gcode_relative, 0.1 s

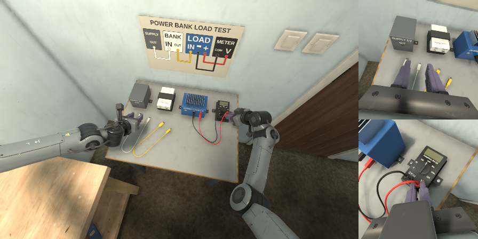R 644 -277 59, 51 36 -78, 57 -82 0, 10. L 593 213 145, 74 -17 -65, -22 -98 0, 36. Base. Head 0 62. Camera 224 0 808, 47 0 -88, 0 -100 0

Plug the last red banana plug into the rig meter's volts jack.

T1 G91 G1 X0.0 Y0.0 Z0.0 A0.0 B0.0 C0.0 S20.8
T2 G91 G1 X-5.4 Y-16.2 Z-9.3 A-0.2 B-0.2 C-4.2 S36.2
